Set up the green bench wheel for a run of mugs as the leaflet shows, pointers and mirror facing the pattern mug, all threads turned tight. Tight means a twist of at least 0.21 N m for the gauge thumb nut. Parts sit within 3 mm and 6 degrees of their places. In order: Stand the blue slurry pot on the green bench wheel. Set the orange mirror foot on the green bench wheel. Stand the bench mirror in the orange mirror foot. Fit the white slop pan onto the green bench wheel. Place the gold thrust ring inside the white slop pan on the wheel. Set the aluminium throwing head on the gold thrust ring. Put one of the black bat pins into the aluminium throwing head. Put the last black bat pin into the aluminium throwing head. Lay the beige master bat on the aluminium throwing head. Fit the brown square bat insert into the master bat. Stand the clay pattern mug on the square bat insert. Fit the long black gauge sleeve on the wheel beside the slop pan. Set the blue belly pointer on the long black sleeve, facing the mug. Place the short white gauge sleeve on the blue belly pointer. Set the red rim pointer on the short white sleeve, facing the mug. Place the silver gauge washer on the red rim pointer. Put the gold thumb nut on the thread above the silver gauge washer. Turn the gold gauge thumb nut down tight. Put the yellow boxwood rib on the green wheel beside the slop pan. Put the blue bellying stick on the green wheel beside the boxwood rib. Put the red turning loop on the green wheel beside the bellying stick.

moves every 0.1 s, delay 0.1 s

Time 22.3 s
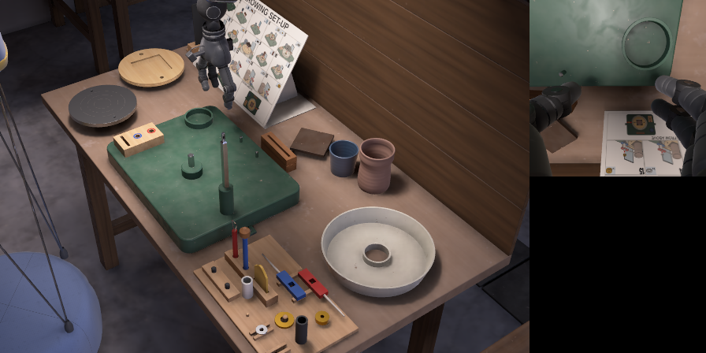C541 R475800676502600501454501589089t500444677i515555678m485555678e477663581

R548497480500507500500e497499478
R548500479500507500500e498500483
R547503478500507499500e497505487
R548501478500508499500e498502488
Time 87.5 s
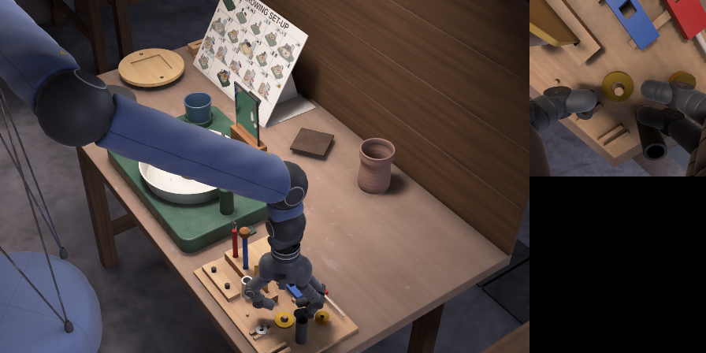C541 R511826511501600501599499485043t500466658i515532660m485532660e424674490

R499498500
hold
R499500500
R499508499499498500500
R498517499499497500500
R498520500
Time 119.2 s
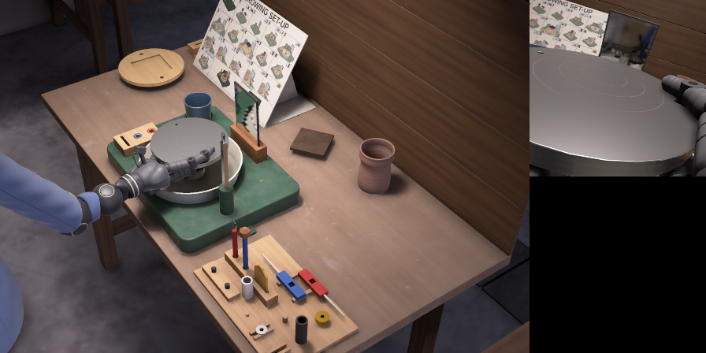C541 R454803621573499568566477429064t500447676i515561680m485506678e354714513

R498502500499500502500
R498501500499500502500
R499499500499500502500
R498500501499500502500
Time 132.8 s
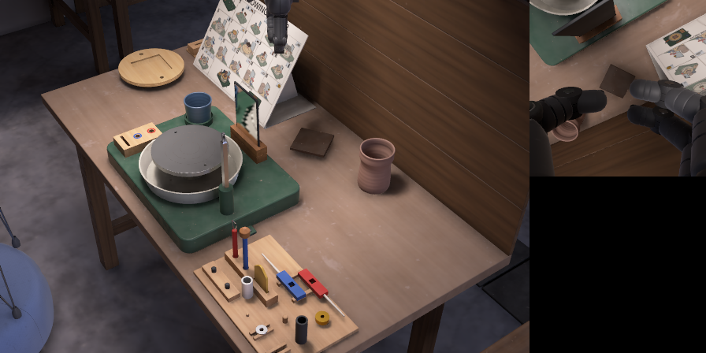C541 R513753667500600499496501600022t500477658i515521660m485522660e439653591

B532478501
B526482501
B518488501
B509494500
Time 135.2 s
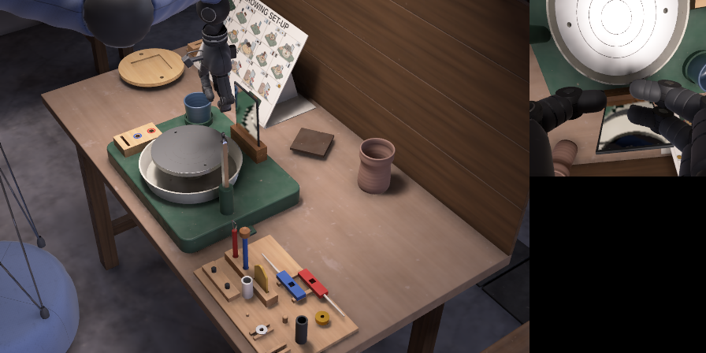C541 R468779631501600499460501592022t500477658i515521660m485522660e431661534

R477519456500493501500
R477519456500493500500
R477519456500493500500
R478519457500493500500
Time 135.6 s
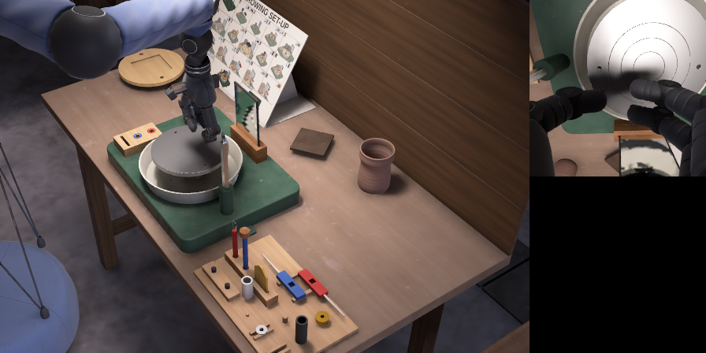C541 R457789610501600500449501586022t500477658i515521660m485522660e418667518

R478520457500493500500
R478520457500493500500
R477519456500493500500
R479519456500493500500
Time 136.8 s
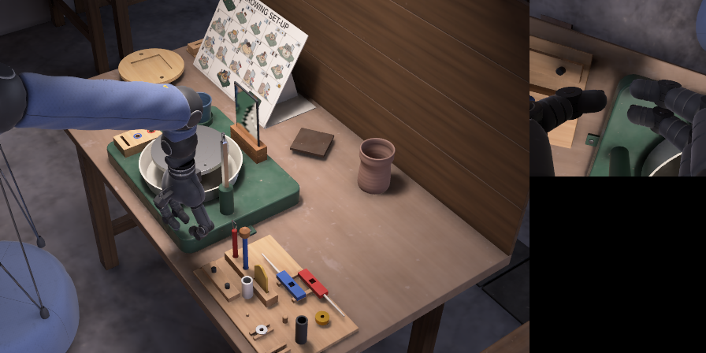C541 R460816555500600500423500564022t500477658i515521660m485522660e391672496

R530512473500494499500
R523508480500496499500
R511503489
R503500497
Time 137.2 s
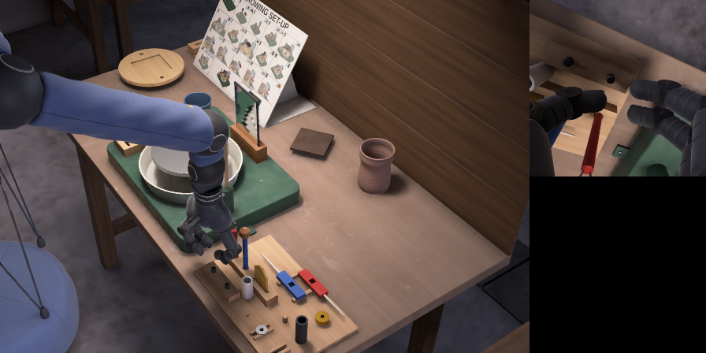C541 R471821546499600500419499559022t500477658i515521660m485522660e396672499

R499498500
hold
hold
hold
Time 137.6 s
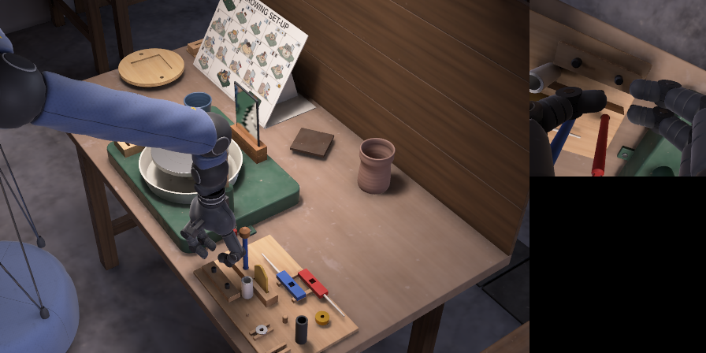C541 R471821546500600500419500559022t500477658i515521660m485522660e395672499

hold
R501498500
hold
hold
R498500500t500501500i500499500
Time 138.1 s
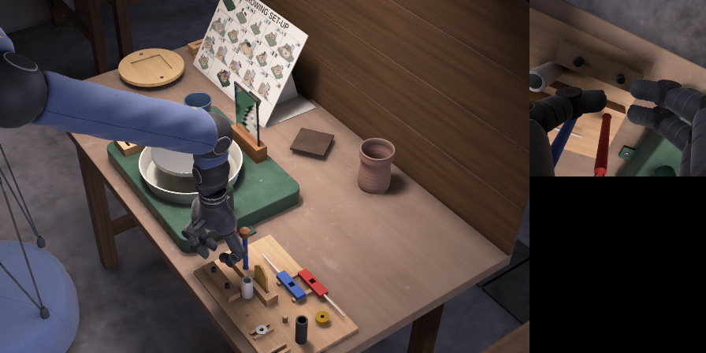C541 R472821546500600500419500559022t500477658i515521660m485522660e396672499

R497508501500500499500
R496517502t500504499i500497499m500497499
R497520501t500501500i500499500m500499500
R498517501t500504499i500497499m500497499
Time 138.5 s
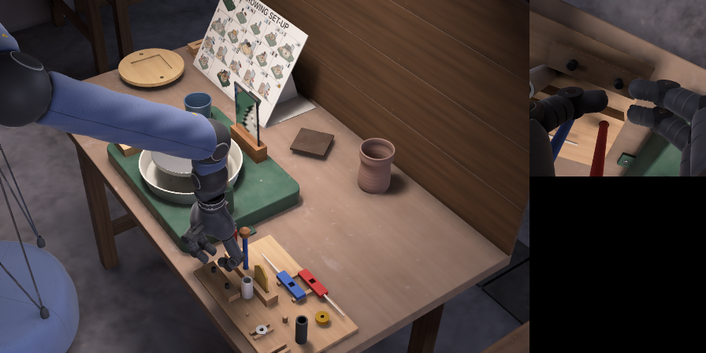C541 R471829546500600500419500559018t500480658i515519660m485520659e399672501

R498509500t500501501i500499501m500498501
R498502500t500501500i500498500m500499500
Rt500500501i500500501m500499501
hold
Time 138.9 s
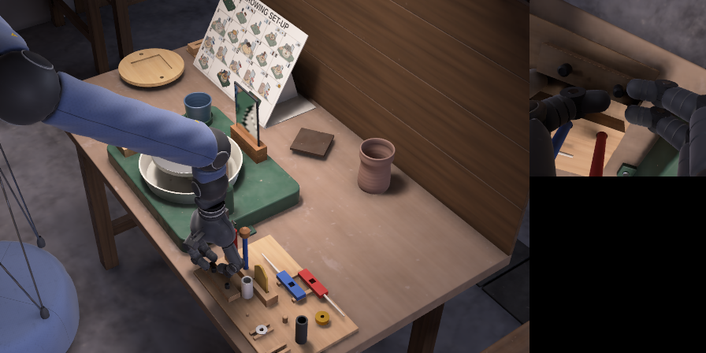C541 R471831546501600500419501559015t500481658i515518660m485519660e400673502

hold
hold
R500497501t500504500i500495500m500496500
Rt500505500m500495500
Ri500494500m500495500
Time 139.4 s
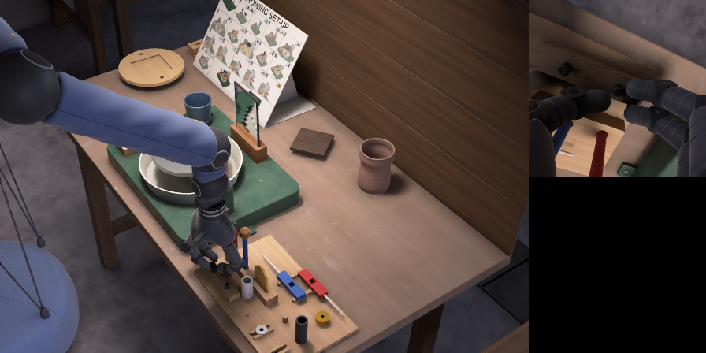C541 R471830546501600500419501559010t500484659i515515661m485516660e400673502

Rt500504500i500494500m500495500
Rt500503500i500494500m500495500
Rt500499500i500499500m500495500
Ri500499499m500495500
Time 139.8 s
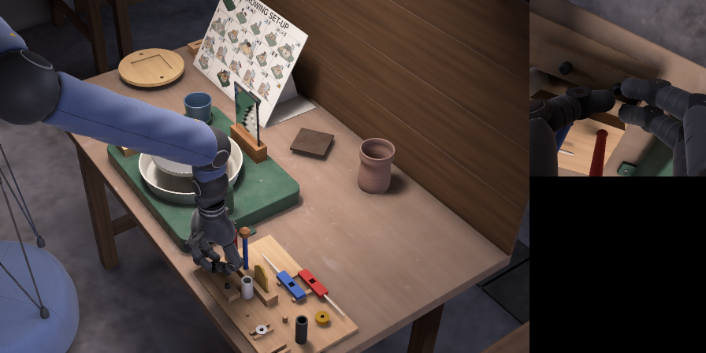C541 R471830546501600500419501559003t500485659i515512662m485510660e400673502

Rt500502498i500497497m500500499
Ri500497498m500501499
Ri500496498m500501499
Rt500503499
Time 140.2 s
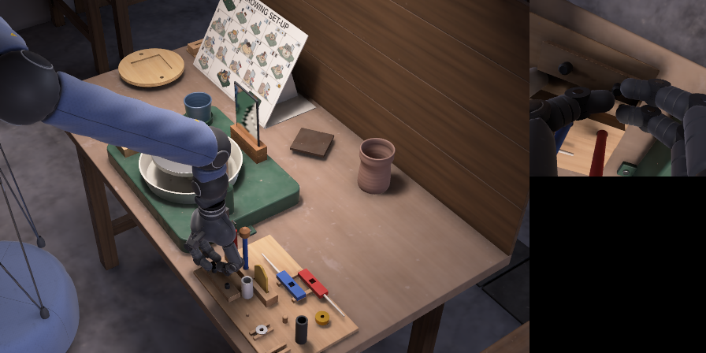C541 R471830546501600500419501559003t500485659i515512661m485509659e400673502

hold
hold
R499493500
R498488500
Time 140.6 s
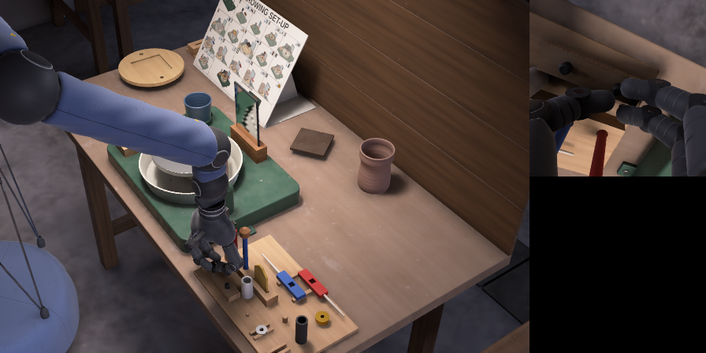C541 R471829546501600500419501559003t500486659i515512661m485509659e400673502

R498485500
R497484502
R490481507500499500500
R480477513
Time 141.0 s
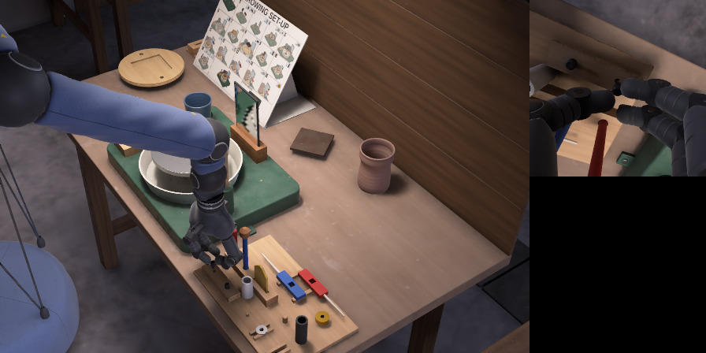C541 R468822548501600500419501558003t500486659i515512661m485509659e395672499

R472471518
R467467522
R466465523
R466464523500500500500
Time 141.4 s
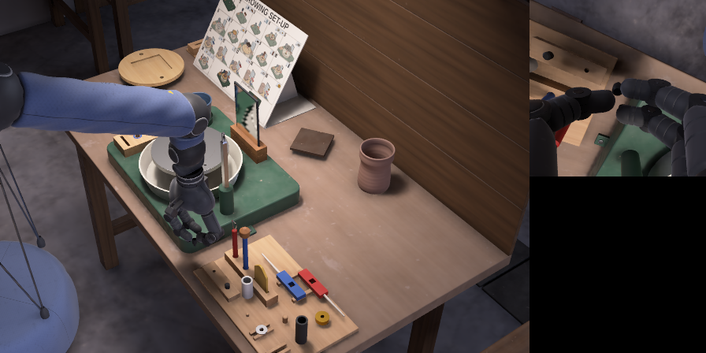C541 R455808557502600500419502558003t500486659i515512661m485509659e385671492

R467465525
R468467527
R471471533e499502500
R476476540e511503506
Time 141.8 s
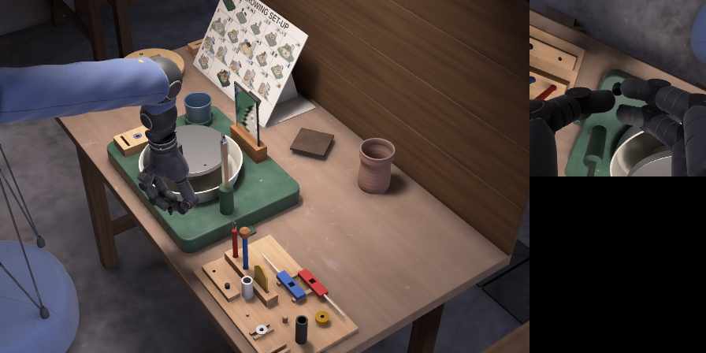C541 R443796567503600500419502558003t500486659i515512661m485509659e380670489

R485482547
R491489551
R496495553500500501500
R499498553
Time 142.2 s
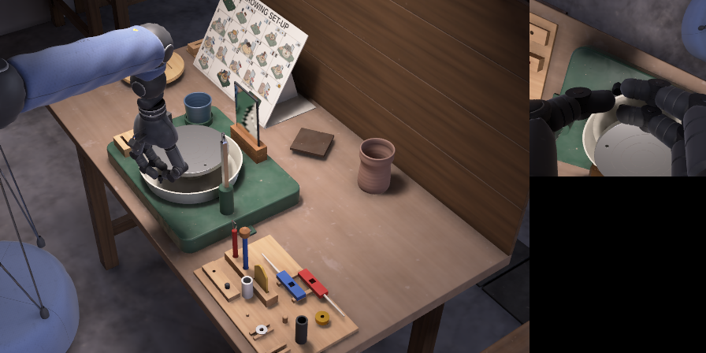C541 R439791588502600500419502559003t500486659i515512661m485509659e394670498

R501498553500500500500
R501498553
R501498553e543499537
R500499553e541498539
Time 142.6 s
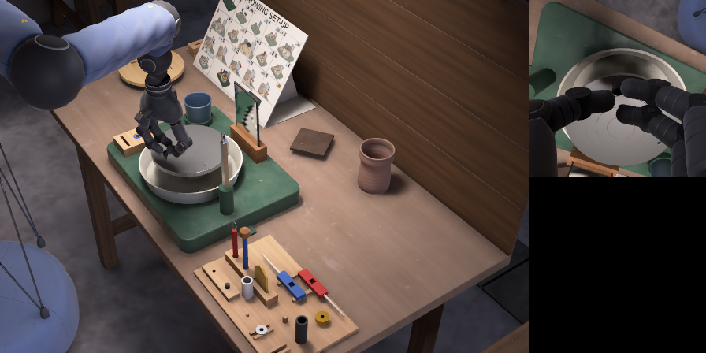C541 R440791614503600499419502559003t500486659i515512661m485509659e414670514

R501498553e539499542
R501499553e537500543
R501501553e535500545
R500504549501500499500
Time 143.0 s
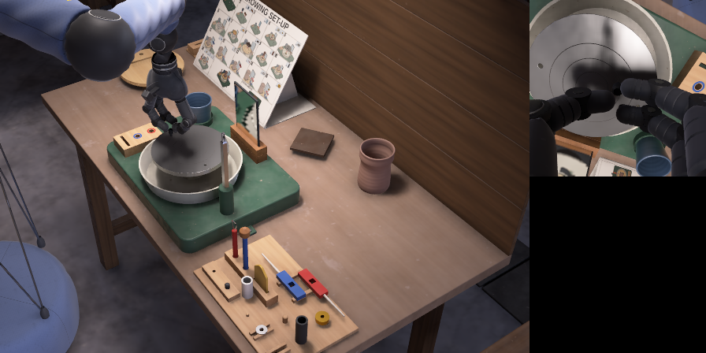C541 R441792637503600500419502559003t500486659i515512661m485509659e432670535

R500513534
R499520518
R498515506
hold
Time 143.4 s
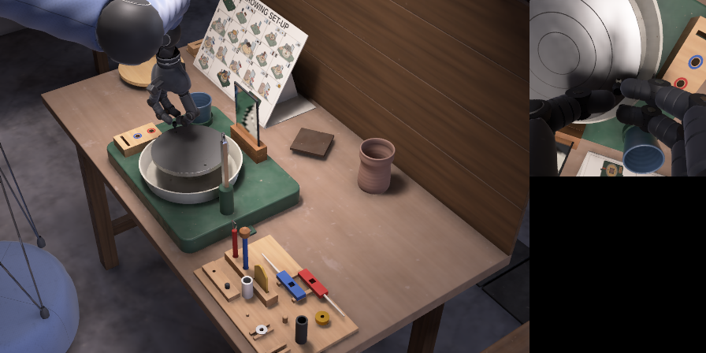C541 R441798644503600500419503559003t500486659i515512661m485509659e438673546

hold
hold
R499500500
R499502500499500500500
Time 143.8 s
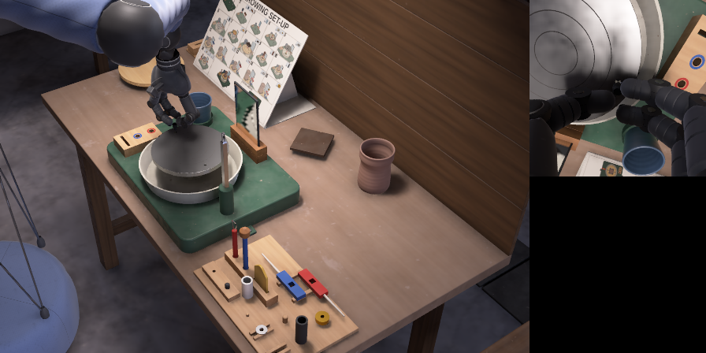C541 R441799644503600500419502559003t500486659i515512661m485509659e438673545

hold
R498500500
R498501500
R498502500
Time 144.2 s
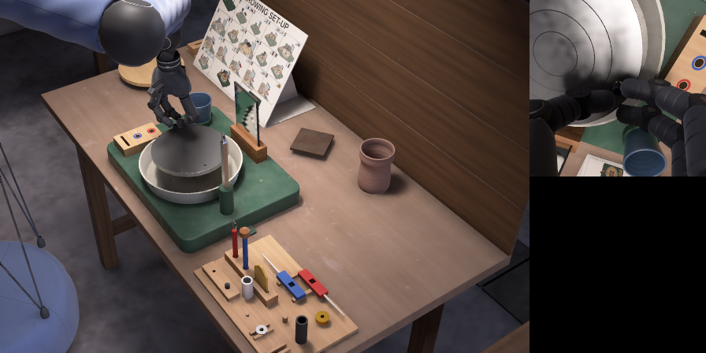C541 R441800644503600499419503559003t500486659i515512661m485509659e438673546

R498502500
hold
R499500501
R499499501
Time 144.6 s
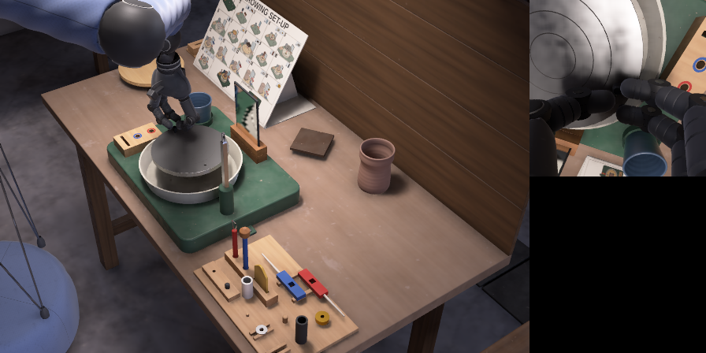C541 R441801644503600499419503559003t500486659i515512661m485509659e438674546

hold
hold
R499501500
R499504501t500502499i500497499
R498503501t500501500i500499500
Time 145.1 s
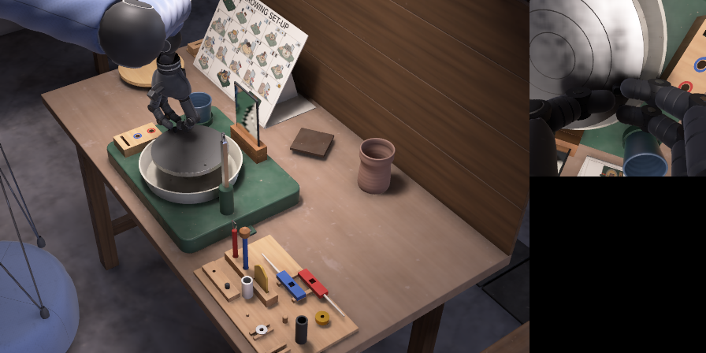C541 R441802644503600499419503559003t500486659i515512661m485509659e439674546

Rt500499500i500501500m500501500
Rt500497500i500502500m500503500
Rt500496500i500504500m500504500
Rt500495499i500507499m500508500
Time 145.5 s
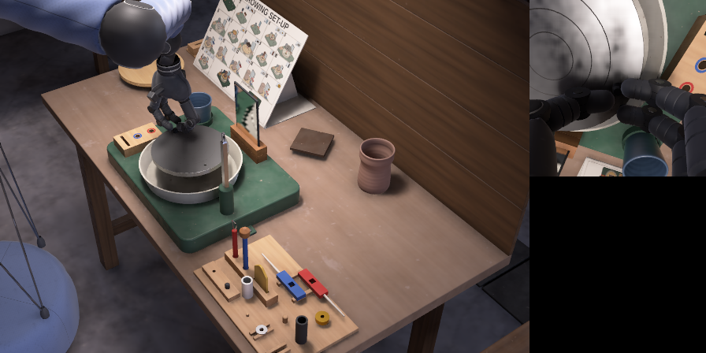C541 R441802644503600499419503559008t500483659i515515661m485512659e439674547

Ri500505499
hold
Rt500499500m500503501
hold
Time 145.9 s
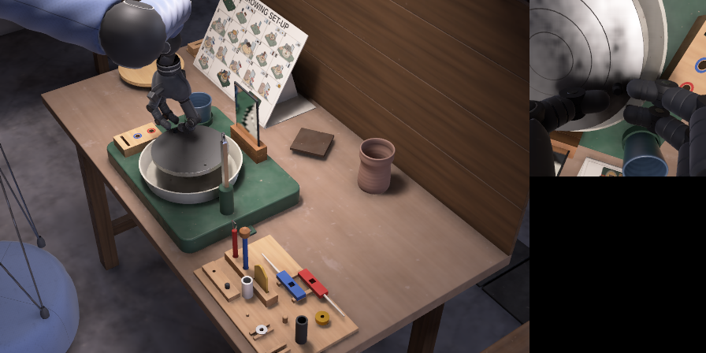C541 R441802644503600499419503559016t500480658i515519660m485518660e439674547

R499496500t500497501i500503500m500504501
R499487497500498500500t500497500
R499478491500495500500
R498483478500490500500
R498493467500484501500e478494465
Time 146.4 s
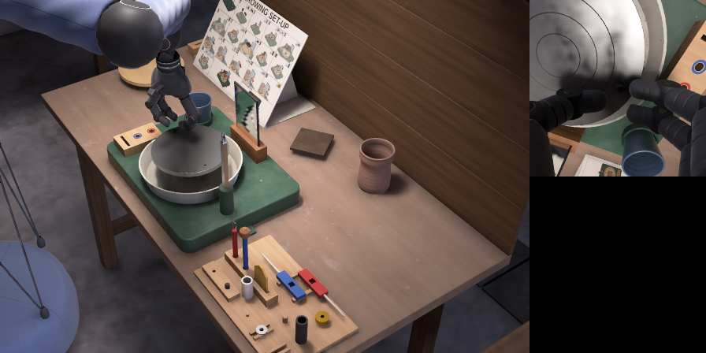C541 R441796639503600500415503552022t500477659i515521660m485522661e435672540

R499499461500482501500
R500499461499481500500
R499499461499481500500
R499498462500481500500
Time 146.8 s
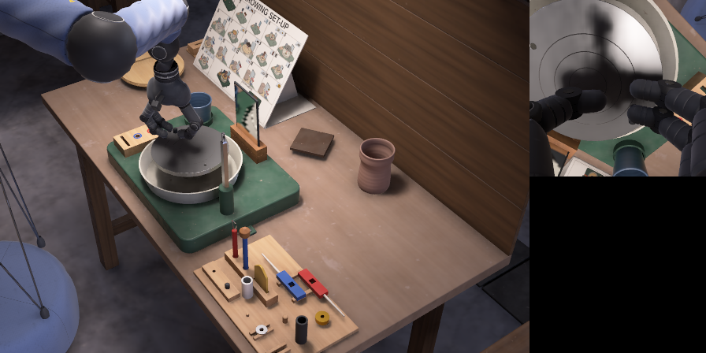C541 R441797625502600500404502529022t500477658i515521660m485522661e424671525

R498499462500481500500
R498499461500481500500
R499498461500482500500
R499498461499482500500
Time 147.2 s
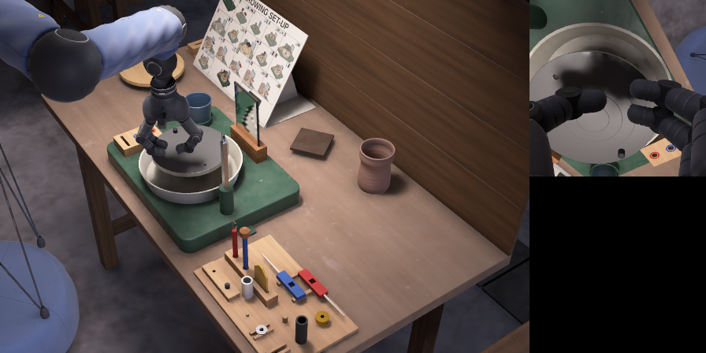C541 R441796605502600501400502497022t500477658i515521660m485522661e410671510

R499499462499481500500
R499499462500481500500
R499498462500481500500
R499498462500482499500
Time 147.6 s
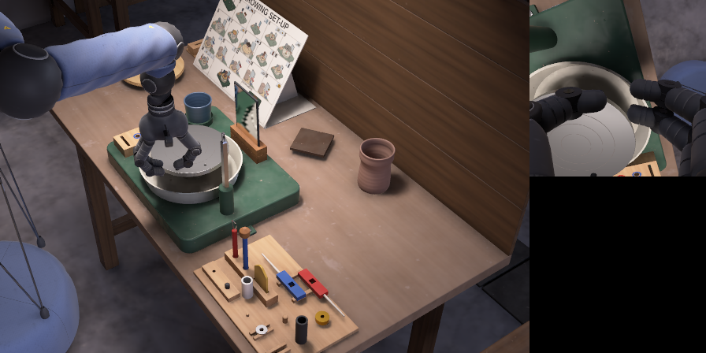C541 R442797588501600501405501469022t500477658i515521660m485522661e396670499

R499499462499482499500e467501480
R499499461499481500500e468503481
R500499462500481500500
R501500463500481500500
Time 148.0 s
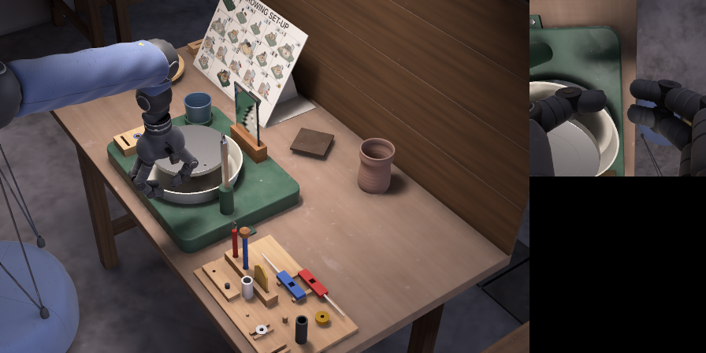C541 R442797574501600501415501447022t500477658i515521660m485522661e382671490

R504502465499481500500
R508504467499481500500
R512508471499482500500
R517511473499482499500e499501500
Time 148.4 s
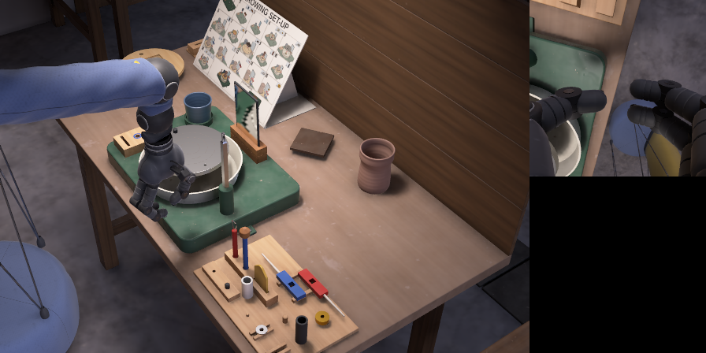C541 R445799558500600501434501425022t500477658i515521660m485522661e376669487

R522514476500481499500e504502502
R524515478500481500500e510502505
R525517479499481499500
R526517480499481499500
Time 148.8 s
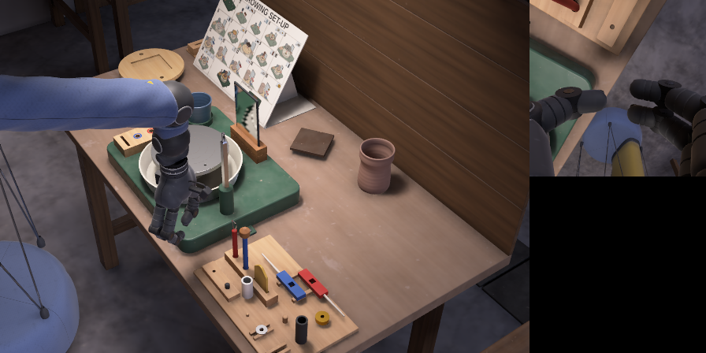C541 R455806548500600501458501409022t500477658i515522660m485522661e380670489

R526517480500481499500
R526516479500482499500
R526517479499482499500
R526516480499482499500
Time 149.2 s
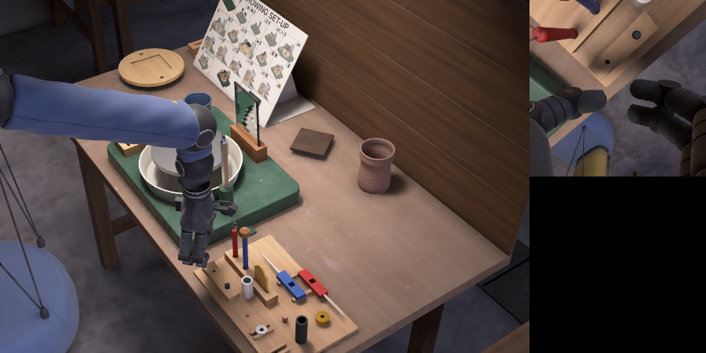C541 R467814539500600501485500401022t500477658i515522660m485522661e388670494

R522514483499484499500
R516510487500488499500
R508505493500493499500
hold
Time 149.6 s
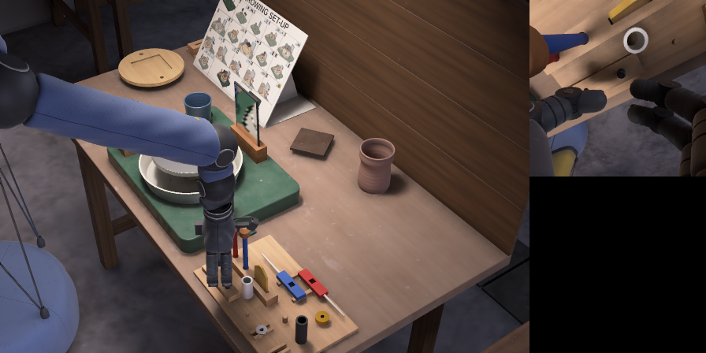C541 R476821532500600500507500400022t500477658i515522660m485522661e394671498

hold
hold
R498509501t500504500i500497500m500496500
R498519501t500503499i500498499m500498499
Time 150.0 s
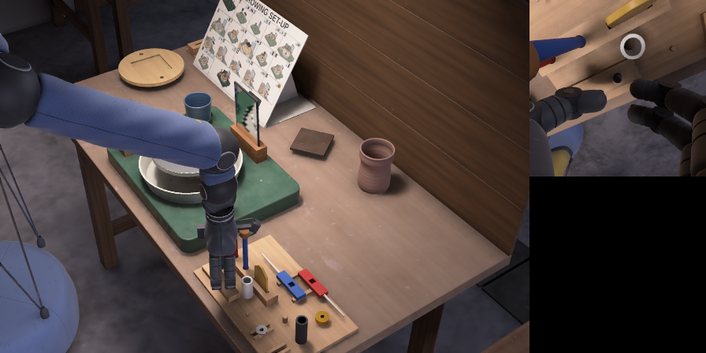C541 R476822532500600500507500400021t500477658i515521660m485521661e395671498

R499521501500501499500t500503500i500497500m500497500
R499517500t500502499i500498499m500498499
R498509500t500501501i500499500m500499500
R498501500t500501499i500498499m500498499
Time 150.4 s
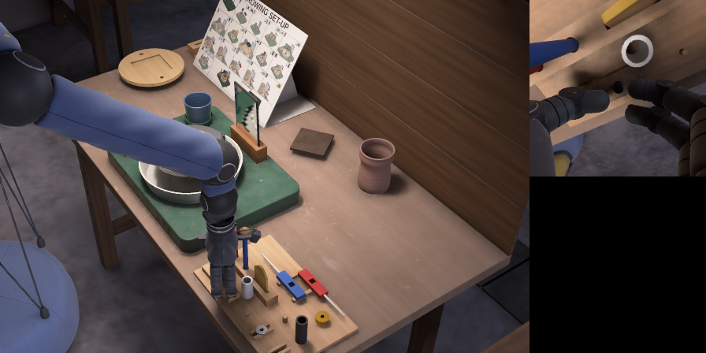C541 R476830532500600500506500400016t500480658i515519660m485518660e399672501

Rt500499500i500500501m500500501
Rt500500501m500500501
Rt500500501i500500501m500500501
R499499501
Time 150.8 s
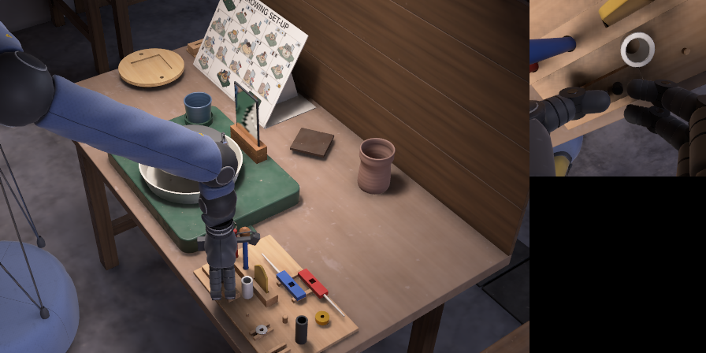C541 R476830532501600500506500400015t500480659i515518661m485518661e398672501

Rt500504500i500495500m500495500
Rt500505500i500494500m500494500
Rt500505500
R499498501t500504500i500494499m500494499
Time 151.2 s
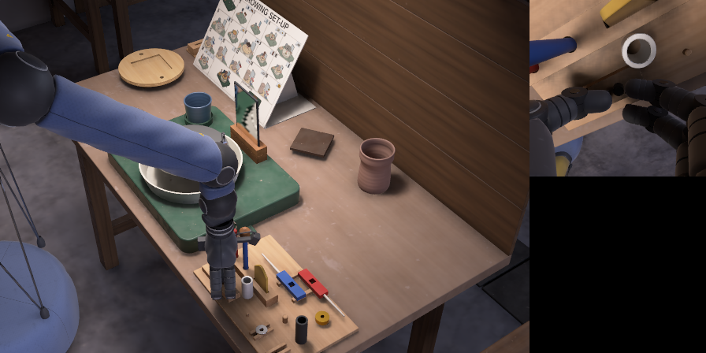C541 R476830532501600500506500400007t500484659i515514661m485514661e398672501

Rt500503500i500494500m500494500
Rt500499499i500499499m500499499
Rt500500498i500498498m500500499
hold
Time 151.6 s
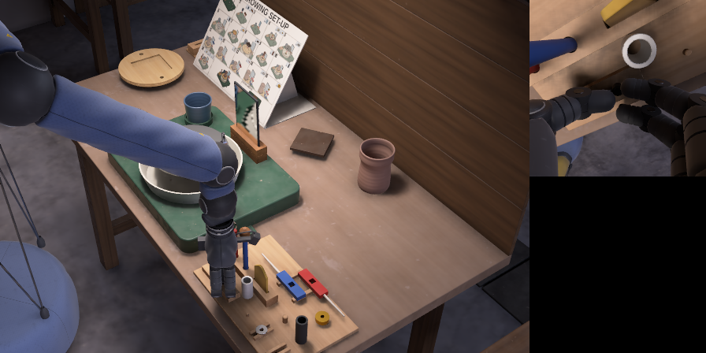C541 R476830532501600500506500400003t500485659i515512661m485509660e399672501

Rt500503499i500497499m500499500
hold
hold
R498493500
